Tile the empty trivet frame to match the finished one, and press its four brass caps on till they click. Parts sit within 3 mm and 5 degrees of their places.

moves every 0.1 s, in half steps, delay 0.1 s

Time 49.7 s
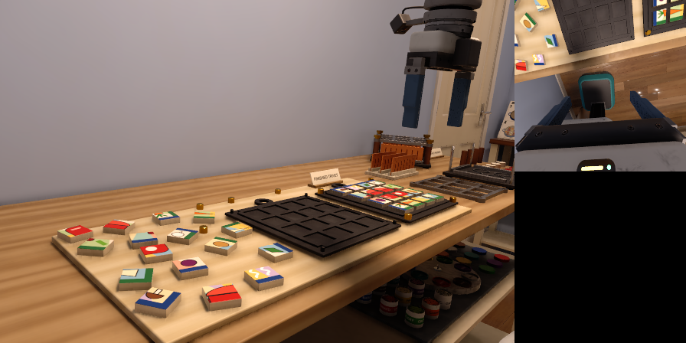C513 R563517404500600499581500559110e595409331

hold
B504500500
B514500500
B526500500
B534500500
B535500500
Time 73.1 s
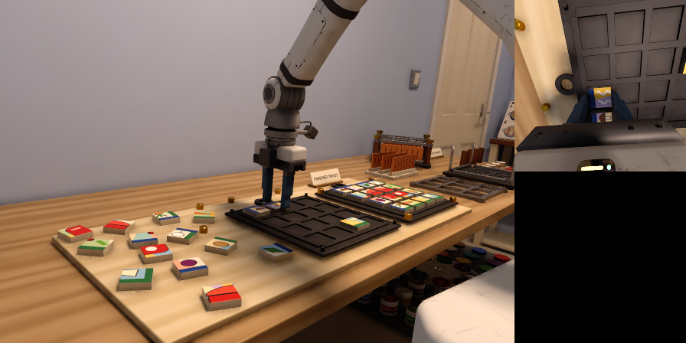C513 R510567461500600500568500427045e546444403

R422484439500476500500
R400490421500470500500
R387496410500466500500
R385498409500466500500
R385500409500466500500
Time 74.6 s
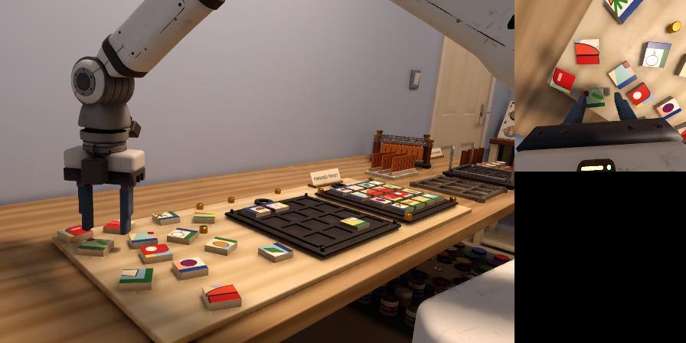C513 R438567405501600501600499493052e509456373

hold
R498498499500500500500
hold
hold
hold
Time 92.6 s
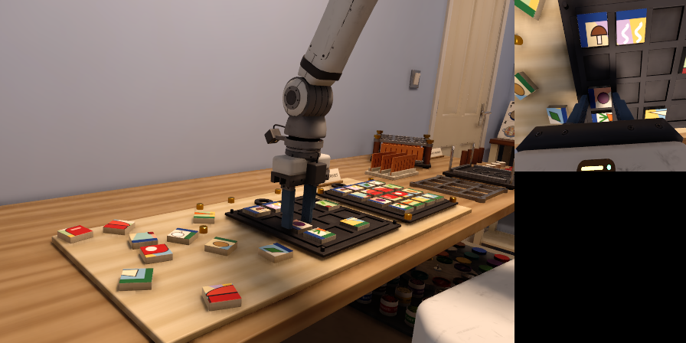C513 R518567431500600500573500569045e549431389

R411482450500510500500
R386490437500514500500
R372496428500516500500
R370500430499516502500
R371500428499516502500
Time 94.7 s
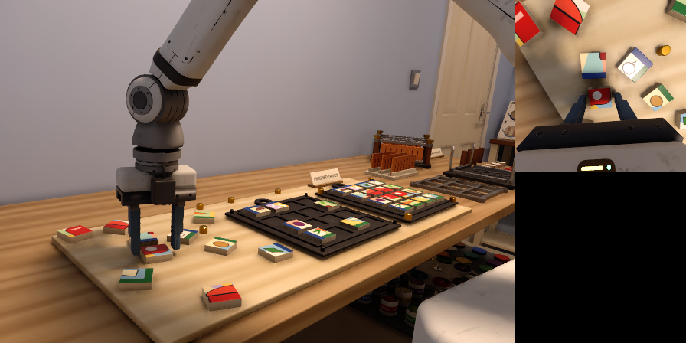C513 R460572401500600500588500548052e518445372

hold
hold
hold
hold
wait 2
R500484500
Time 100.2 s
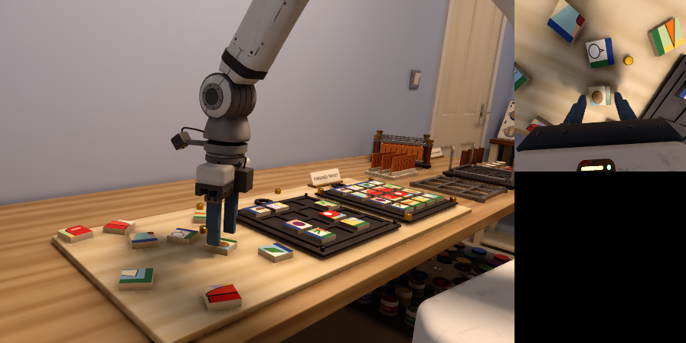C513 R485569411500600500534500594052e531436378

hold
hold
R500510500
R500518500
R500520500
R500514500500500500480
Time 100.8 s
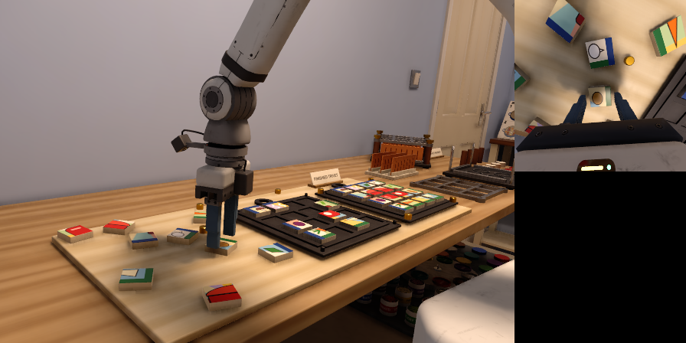C513 R485571411500600500534500594052e530437379

hold
R500502500
hold
hold
hold
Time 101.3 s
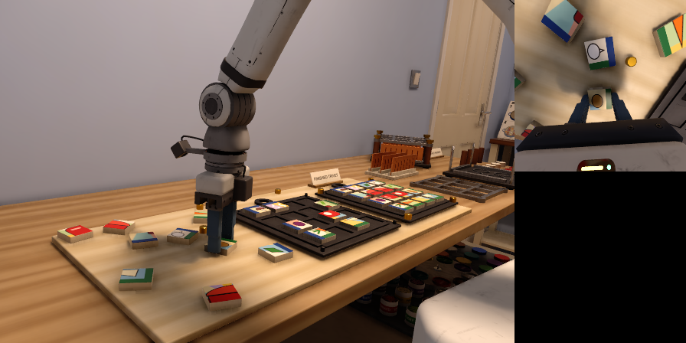C513 R485573411500600500534500594041e529438380

R500484500
R504468501502502501500
R524456517502506501500
R549458536500510500500
R578470563498516499500
R602482578500520500500
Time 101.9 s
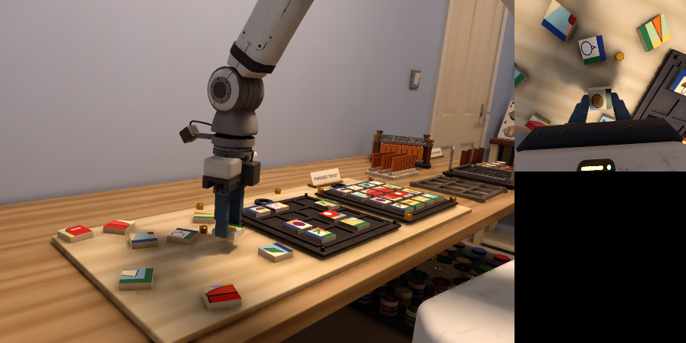C513 R489565414500600500538500593041e535433379

R614492586500524500500
R617496589500524500500
R615500591501524498500
R615502589501524498500
R617500589501524498500
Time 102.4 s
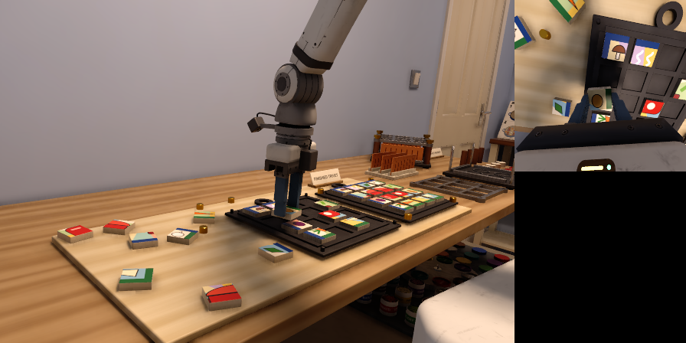C513 R516563435499600499555501584041e550430389

R615500589503524499500
R605504581503520499500
R590510569501518498500
R565510550501514498500
R541510533501508498500
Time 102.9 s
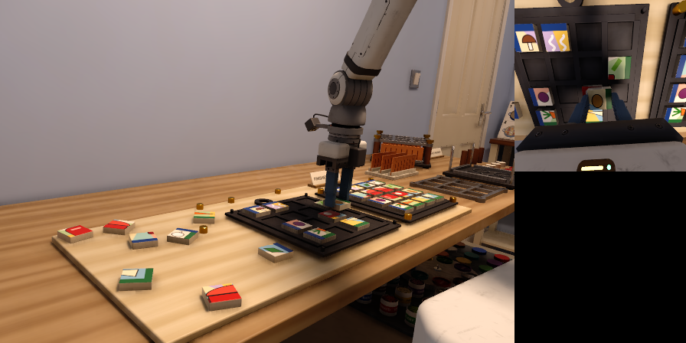C513 R543564455499600500570501572041e564433400

R518514515
R507518505500502500500
R500520500
R500516500
R498512499
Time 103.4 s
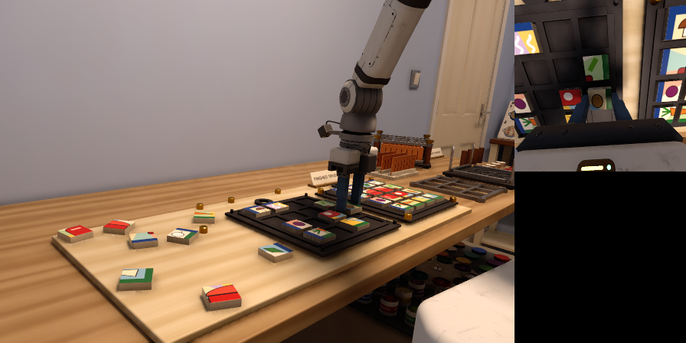C513 R549568459500600500573500569041e566436404

R500506500500500500510
R500502500500500500504
R500500500
hold
hold
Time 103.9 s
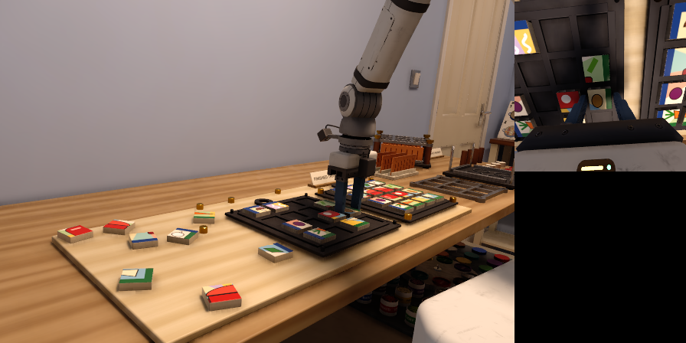C513 R549570459500600500573500569045e566437405

hold
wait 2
R500486500
R496474499
R474470489502498501500
R446474479500496500507
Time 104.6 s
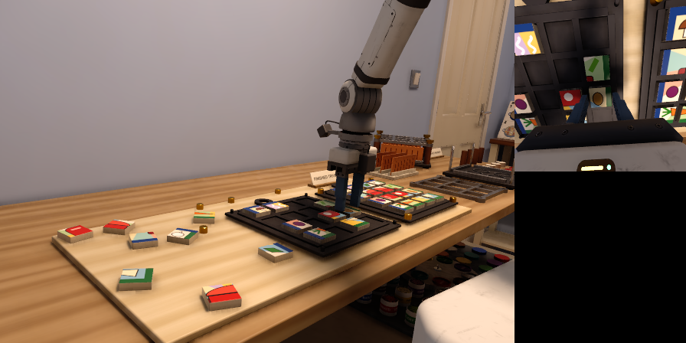C513 R548567459500600500573500569045e566435404

R407484468500496500500
R382490461500496500500
R368496452500496500500
R366498452500494500500
R366500452499494502500
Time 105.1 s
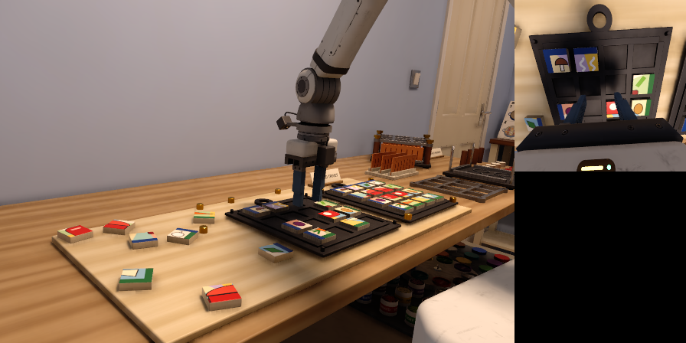C513 R522563450500600500570499571052e555434397

R366500453499494502500
R366500453499494502500
R366498452499494502500
R366500452499494502500
R366498452
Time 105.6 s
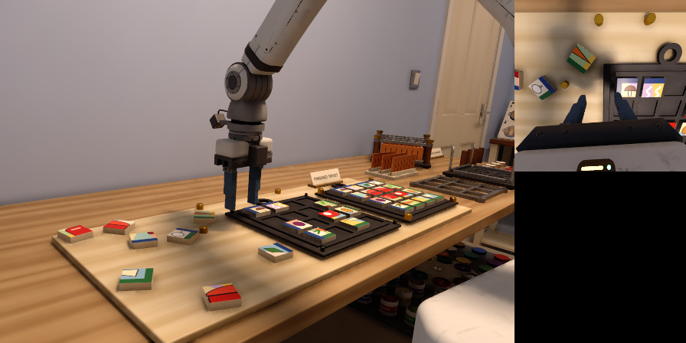C513 R489563439500600500566500575052e538439391

R366500453500496500500
R366500453500494500500
R366500453499494502500
R368498452499494502500
R368498452499494502500
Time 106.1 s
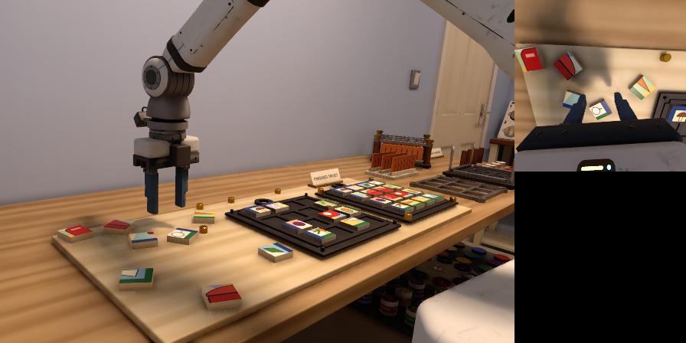C513 R455563427500600500563500578052e520450385

R370502453499494502500
R379512458499496502500
R396522464500496500500
R426526474
R453524484499498502500
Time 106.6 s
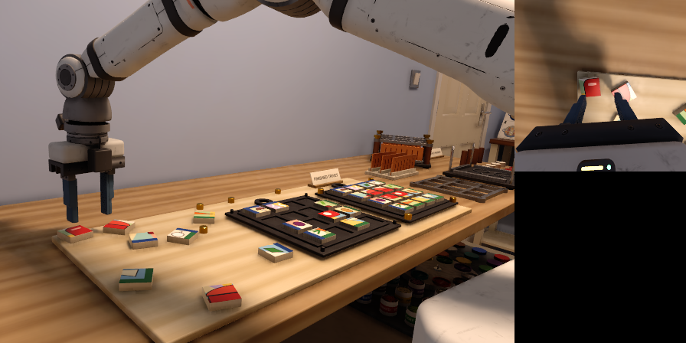C513 R425566417501600500560499580052e504470379

R479512493
hold
R500500500
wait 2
R501510503
R503520503
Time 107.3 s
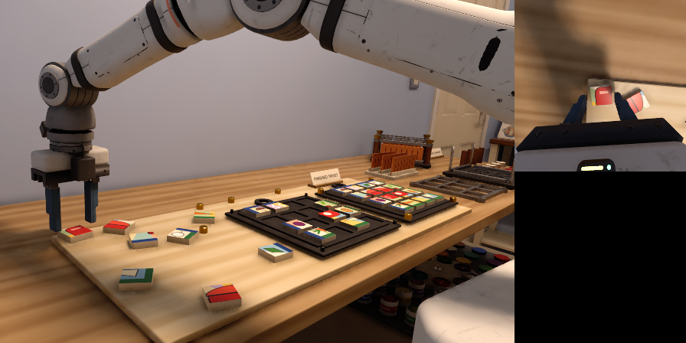C513 R421569416500600500559500581052e501477379

R503522503
R502514501500500500480
R500506500
hold
hold
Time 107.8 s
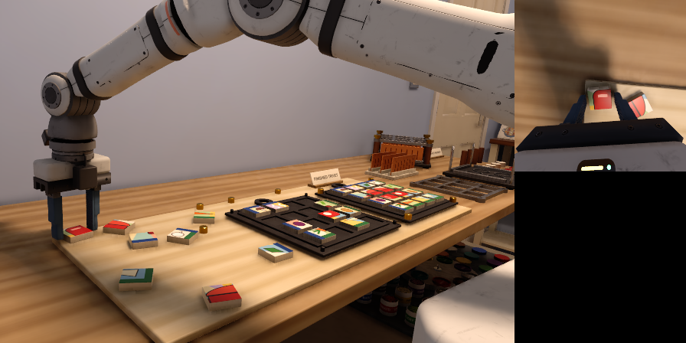C513 R422573416500600500559500581047e500479379

hold
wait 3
R500484500
R506468500500498500500
R528454505502490501500
R559454514500478500500
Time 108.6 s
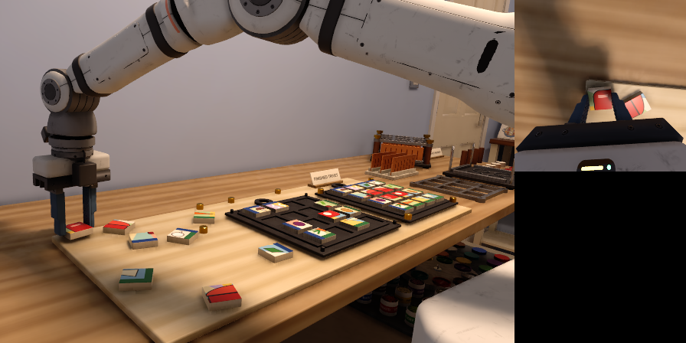C513 R422570416500600500559500581041e501477379

R598466523501464498500
R625482531501454498500
R641492534501448498500
R643496535501446498500
R643500533501446498500
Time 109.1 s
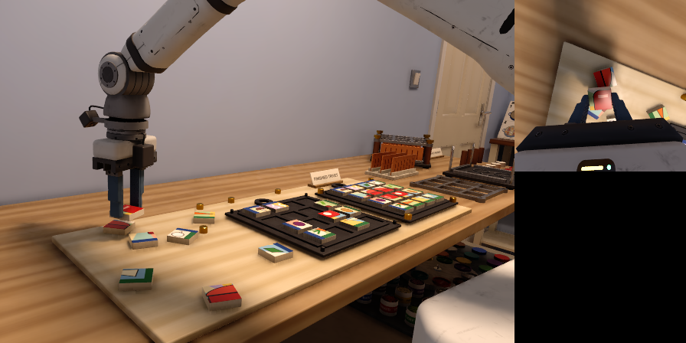C513 R446563422499600500531500595041e514455381

R643502533501448498500
R643500533501448498500
R643500535501446498500
R641498534501446498500
R641500534501446498500
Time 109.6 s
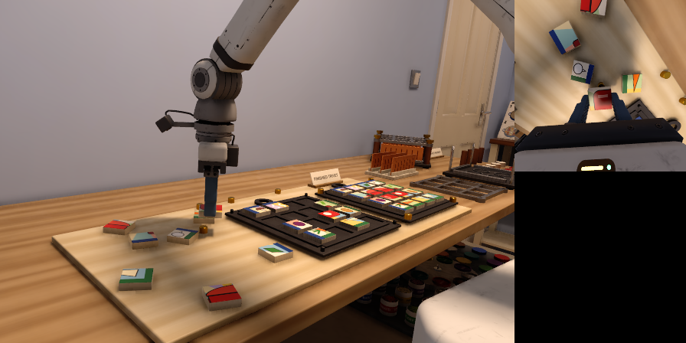C513 R482563430499600500485500599041e532439386

R643500535501446498500
R641500534501448498500
R629504532501452498500
R611508528501458498500
R579512521501468498500
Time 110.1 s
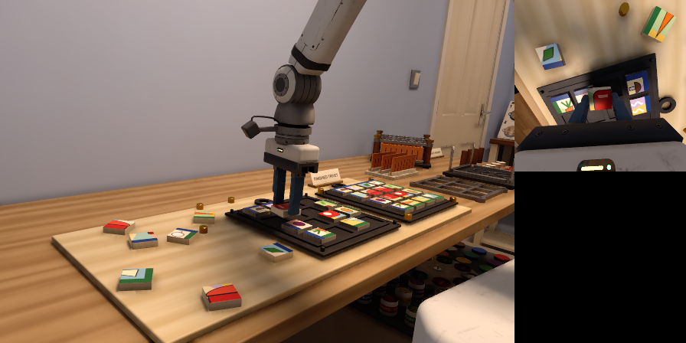C513 R516564438499600500444500583041e550431390

R549512513501480498500
R522514503
R508518503
R501518503
R499516502
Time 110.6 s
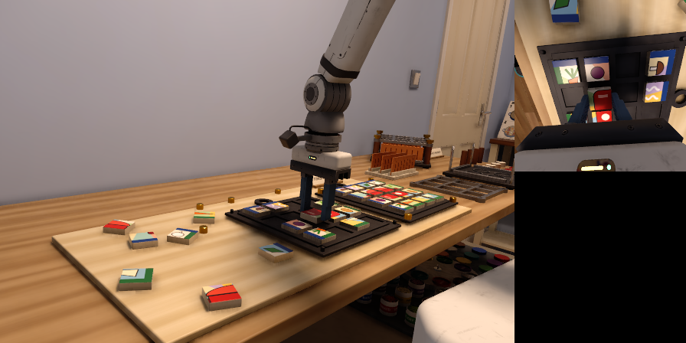C513 R528567440500600500431500573041e555432394

R498510499
R499508497500498500510
R500504500500498500504
R500502500
hold
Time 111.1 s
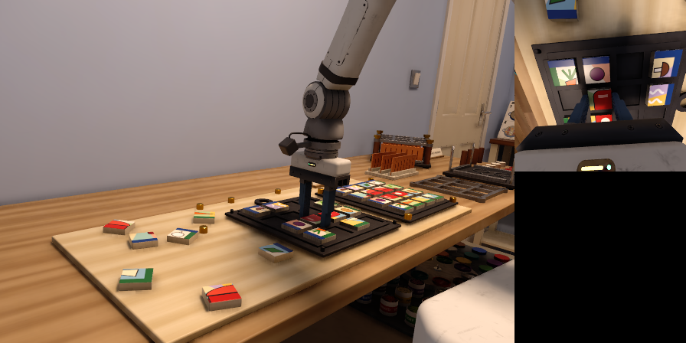C513 R528570440500600500431500572047e554433396

hold
hold
R500486500
R496474499500502500500
R474468489502504501500
R444474478500506500507
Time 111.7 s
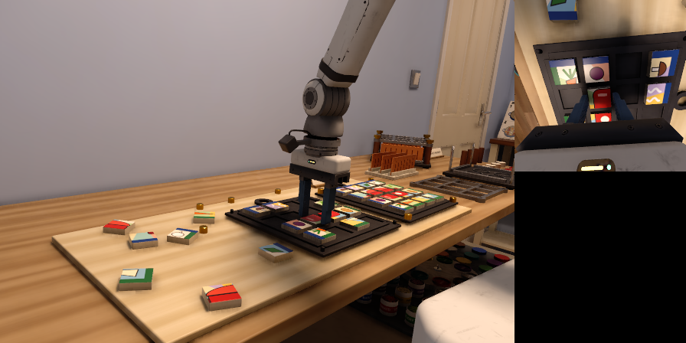C513 R528568441500600500431500573045e555432394

R404482465499510502500
R376490455499514502500
R361496450500516500500
R360500447500516500500
R361500448499516502500
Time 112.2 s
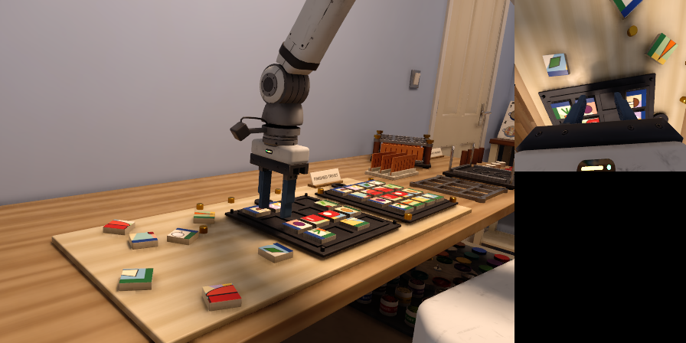C513 R504563432500600500438500579052e544433387

R361500448499516502500
R361498448499516502500
R363502450499514502500
R374510454499514502500
R391522460497512501500
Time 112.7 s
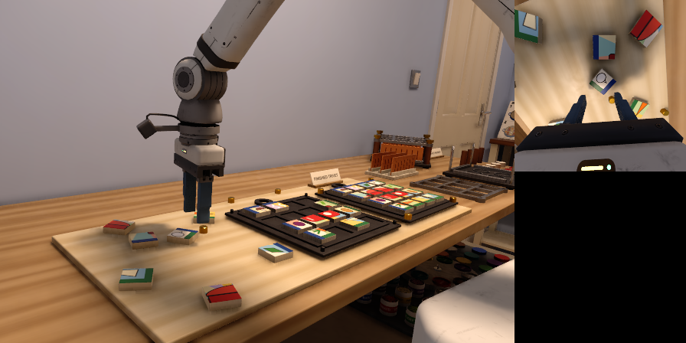C513 R469564420500600501450499586052e526441380

R423526471499508502500
R451524483499506502500
R479512493
R492506497
R500500500
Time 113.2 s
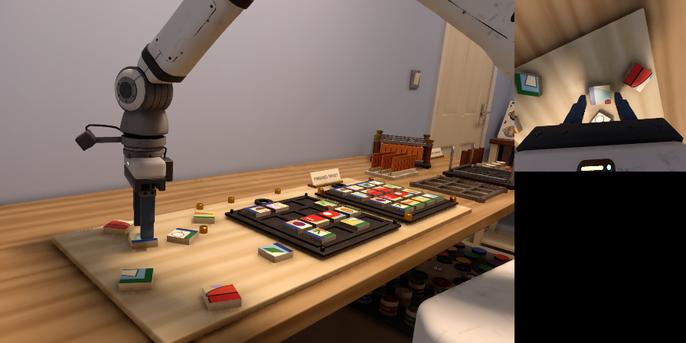C513 R452569413500600500456500590052e515451378

hold
hold
R502510501
R504518499
R503522499
R500514500500500500480
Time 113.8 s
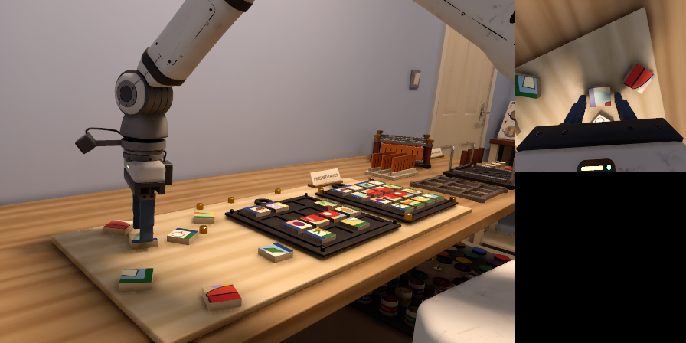C513 R452571413500600500456500590052e515452378

R500506500
hold
hold
hold
hold
R500484500
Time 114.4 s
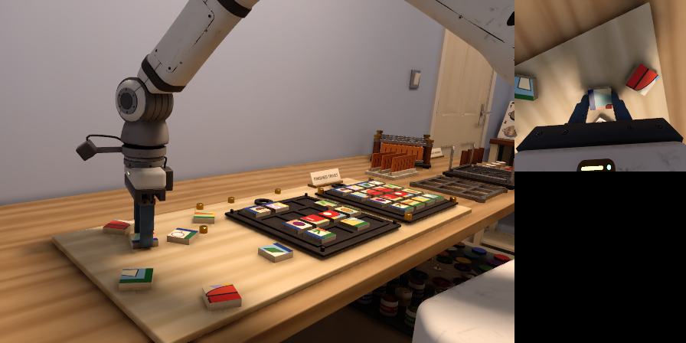C513 R452573413500600500456500590041e514453379

R504468501500504500500
R525456513500516500500
R552458527500532500500
R588468545500554500500
R612482556500570500500
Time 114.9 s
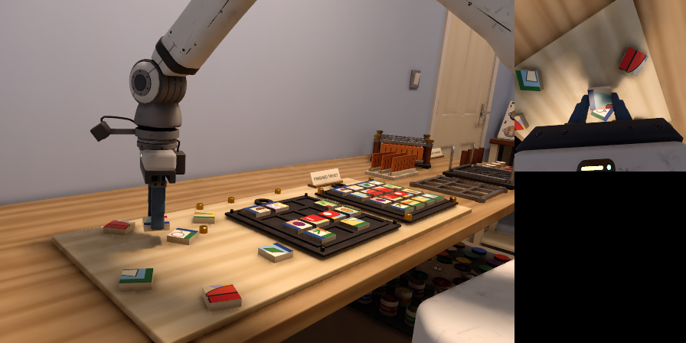C513 R458565416499600500470500595041e519447379

R626494563498580499500
R628498564498580499500
R628500564499580497500
R626500563501578498500
R615504559501574498500
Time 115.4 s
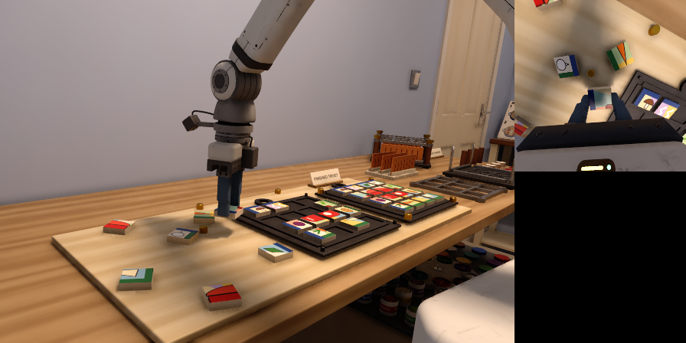C513 R490563432500600500537500593041e535438386

R601508550500564500500
R572508536500546500500
R545508522500528500500
R519514511501512498500
R507520505501504498500
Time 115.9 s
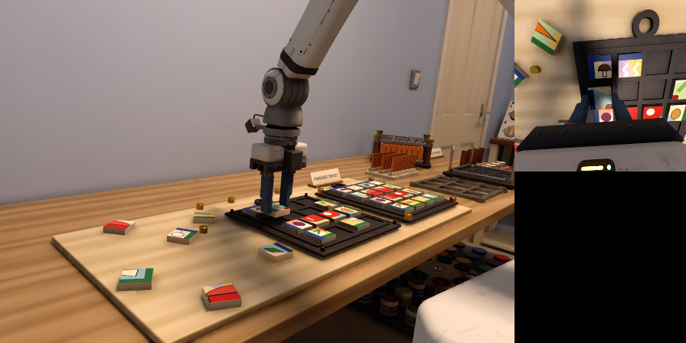C513 R509565441500600500572500569041e546435392

R500520500
R499514497
R499510497
R500508500500500500510
R500504500500500500504
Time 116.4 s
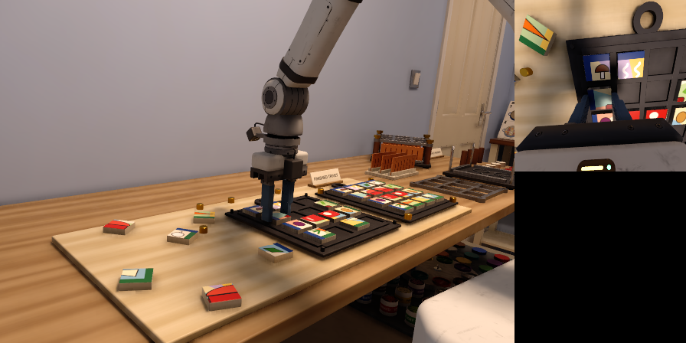C513 R509569441500600500573500569041e544437394

hold
hold
hold
hold
R500486500
R497474497
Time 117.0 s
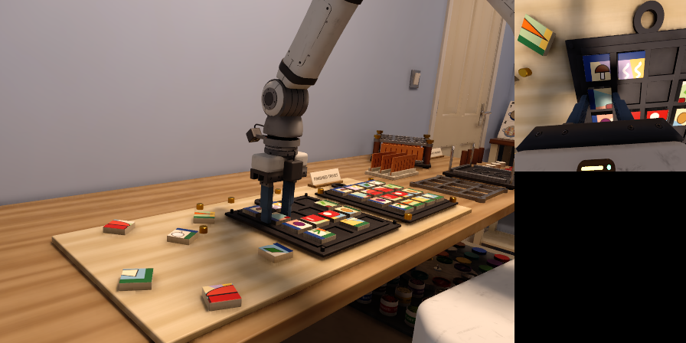C513 R509570441500600500573500569045e544438395

R482470479499506502500
R463476453499512502507
R438484421500520500500
R421490398500524500500
R410494386500528500500
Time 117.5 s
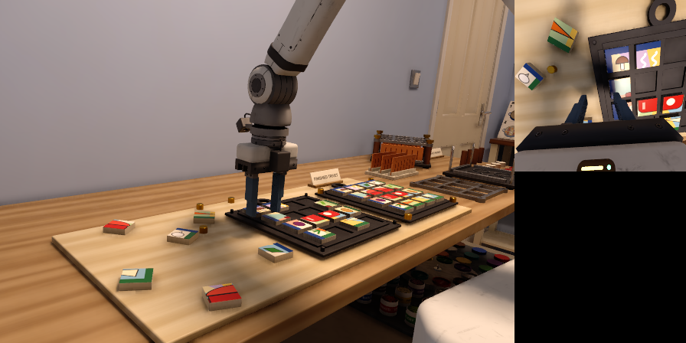C513 R501564430500600500579500561052e543434388

R409498384500530500500
R408500386497530501500
R408500386497528501500
R410500386497528501500
R410502386499528502500
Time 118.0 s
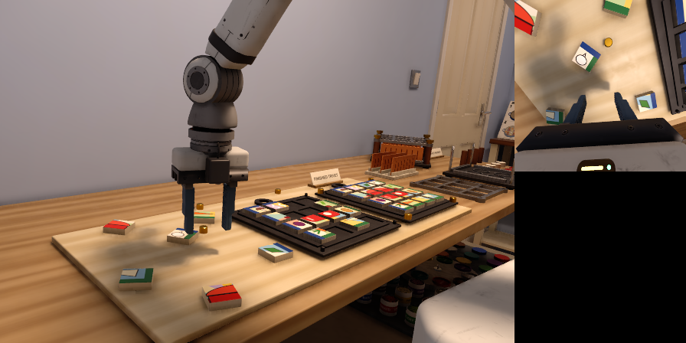C513 R478563402501600500592499540052e531433373

R417512397499526502500
R430522410499524502500
R450526436498518499500
R467522461497510501500
R485514482
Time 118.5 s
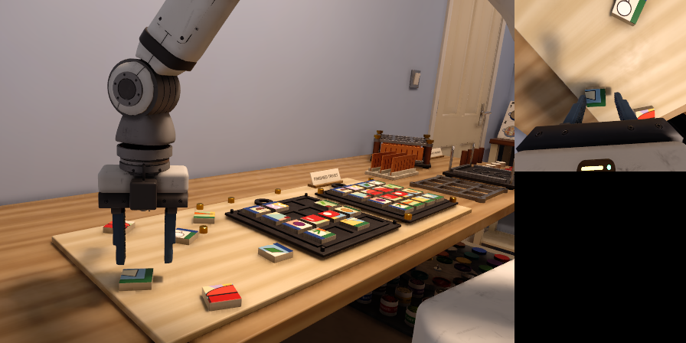C513 R460568381501600500598499521052e520438361

R494506494499502502500
hold
hold
hold
R502510501
R500518500500502500500
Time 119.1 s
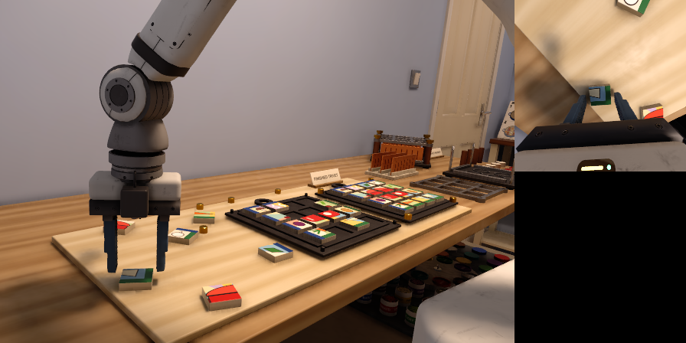C513 R459569379500600500598500520052e518440360

R500520500
R497514501500500500480
hold
hold
hold
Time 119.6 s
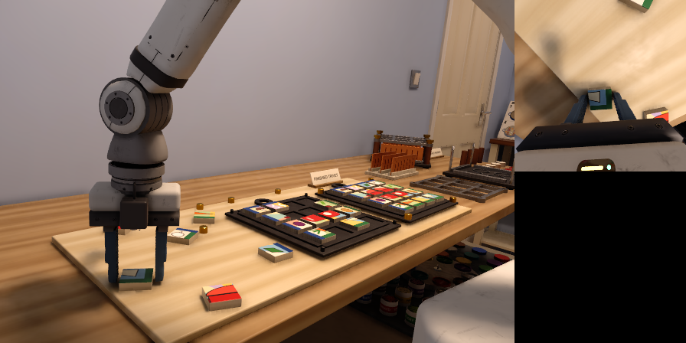C513 R459573379500600500598500519045e516442361

hold
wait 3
R501484498
R506468502
R524456517500498500500
R547458535500494500500
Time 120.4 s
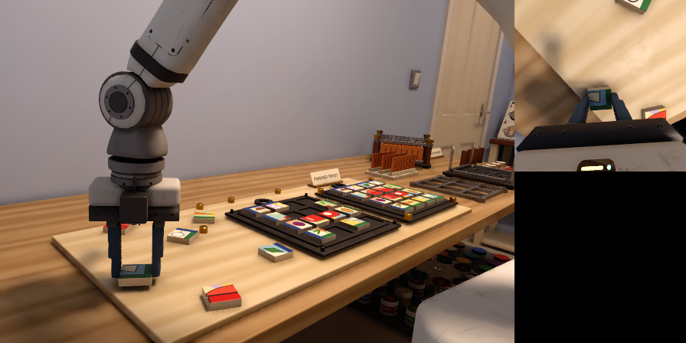C513 R459570379500600500598500519041e517440360

R577470558500488500500
R602482573500482500500
R615492582501480498500
R619498586503480499500
R617500585503482499500
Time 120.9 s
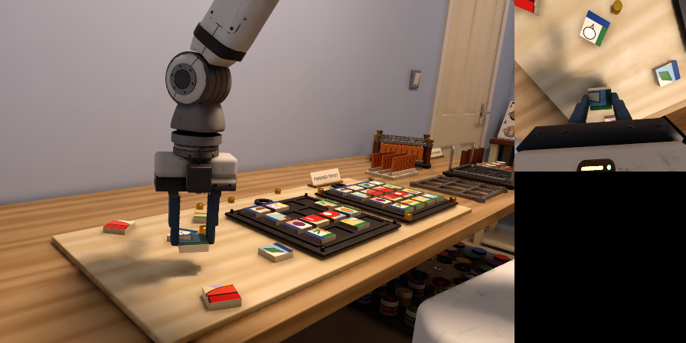C513 R479563393500600499595501530041e531431367

R617500585501482498500
R617500585501480498500
R617500585501480498500
R617500585503480499500
R617500585503482499500
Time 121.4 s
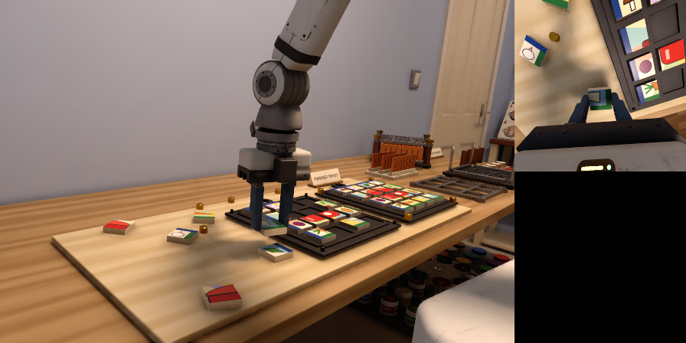C513 R508563414500600499589501546041e546427378

R618500587503482499500
R618500587501480498500
R619500586501480498500
R615500584501480498500
R606502579501482498500
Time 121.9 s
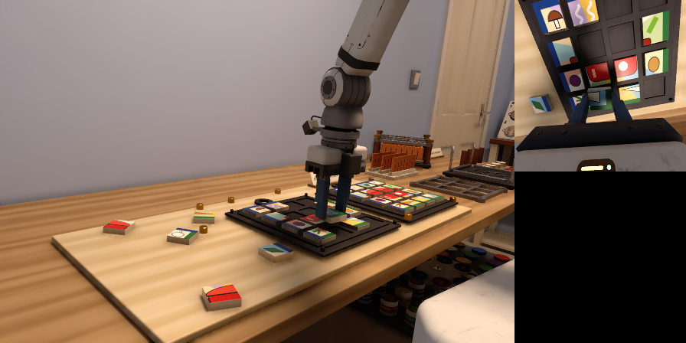C513 R537563434499600500580501560041e561426389

R591508567501486498500
R566510548501490498500
R542510531503492499500
R520512515
R506518506
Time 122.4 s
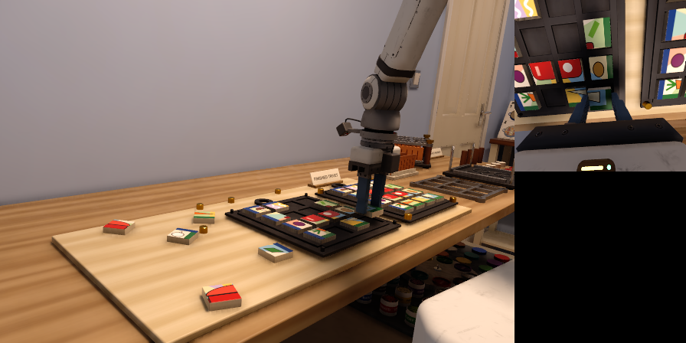C513 R557565449499600500573501568041e571429397

R499520502
R499518502
R500512500
R500506500500500500510
R500502500500500500504
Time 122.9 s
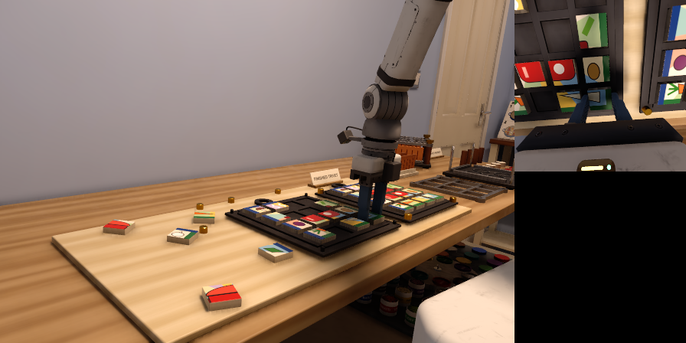C513 R558569450500600500573500569041e571432401

hold
hold
hold
hold
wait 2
R501486498
